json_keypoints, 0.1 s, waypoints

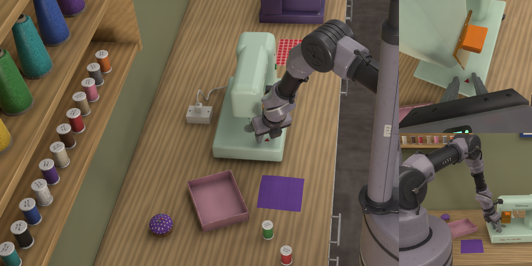R 430 463 926, 38 22 -90, 50 -87 0, 36. Camera -1031 218 2380, 69 22 -69, 19 -97 -11
{"arm": {"points": [384.5, 436.3, 1033.7, 416.2, 487.2, 926.0, 444.5, 438.3, 926.1]}}

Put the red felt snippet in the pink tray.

{"arm": {"points": [385.2, 436.5, 1033.1, 416.9, 487.6, 925.5, 445.2, 438.7, 925.4]}}
